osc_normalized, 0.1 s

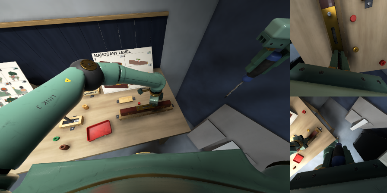R 333 -372 432, 0 -2 -100, -30 -95 2, 29. L 434 -84 84, 0 -1 -100, 96 -28 0, 7. Base. Head -4 54. Camera 108 -4 628, 58 -4 -81, -6 -100 0

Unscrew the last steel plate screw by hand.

[0.000, 0.000, 0.000, 0.000, 0.000, 0.000, 1.00, 0.000, 0.000, 0.000, 0.005, -0.012, -0.324, 0.68, 0.000, 0.000, 0.000, 0.000, 0.000]
